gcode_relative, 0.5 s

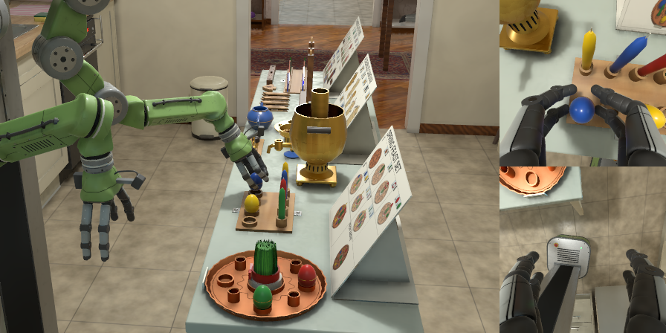R 312 -157 202, 4 5 -100, 14 -99 -5, 126, tips 18 -74 147, 18 74 147, -18 74 147, -18 -74 147. L 430 482 64, 50 16 -85, 31 -95 0, 19, tips 18 19 144, 18 -16 144, -18 -27 146, -18 26 146. Base. Camera 950 -1197 869, -29 87 -40, 95 31 0

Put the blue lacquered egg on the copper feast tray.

T2 G91 G1 X41.2 Y-38.3 Z74.5 A0.3 B-0.1 C-9.1 S31.8
T2 M100 (middle) 0.0 1.7 0.2
T2 M100 (ring) 0.0 -2.2 -0.1
